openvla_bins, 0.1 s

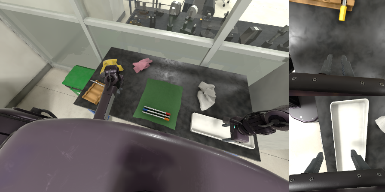R 445 203 599, 0 46 89, 29 -85 44, 71. L -180 -42 795, 0 47 88, 39 -81 43, 23. Base. Head 15 62. Camera 1558, 0 -47 -88

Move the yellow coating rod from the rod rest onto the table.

128 128 128 128 128 128 165 110 121 132 128 128 129 53 128 128 128 128 128
